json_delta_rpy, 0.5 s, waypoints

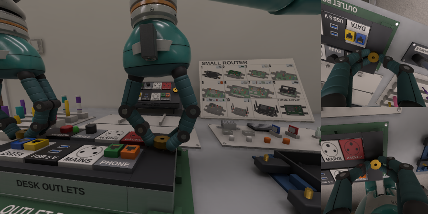R 364 30 61, -1 -5 -100, -5 -100 5, 15, tips 0 -16 145, 12 16 146, -12 17 146. L 374 266 60, 1 -5 -100, -21 98 -5, 16, tips 0 16 144, 12 -18 146, -12 -16 146. Base. Camera 184 10 133, 98 11 -16, 11 -99 0

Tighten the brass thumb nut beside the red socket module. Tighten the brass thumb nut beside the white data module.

{"right": {"position": {"x": 1.8, "y": -1.4, "z": 0.3}, "rotation": {"roll": 0.0, "pitch": -0.7, "yaw": -65.3}, "grip": 0.00, "thumb": {"thumb_x": 0.0, "thumb_y": 11.4, "thumb_z": -4.9}, "index": {"index_x": 0.0, "index_y": -8.6, "index_z": -2.9}, "middle": {"middle_x": 0.0, "middle_y": -10.3, "middle_z": -3.8}}, "left": {"position": {"x": 1.4, "y": -1.6, "z": 0.5}, "rotation": {"roll": 0.7, "pitch": -0.3, "yaw": -65.0}, "grip": 0.01, "thumb": {"thumb_x": 0.0, "thumb_y": -11.9, "thumb_z": -4.4}, "index": {"index_x": 0.0, "index_y": 10.1, "index_z": -3.1}, "middle": {"middle_x": 0.0, "middle_y": 7.8, "middle_z": -2.9}}}
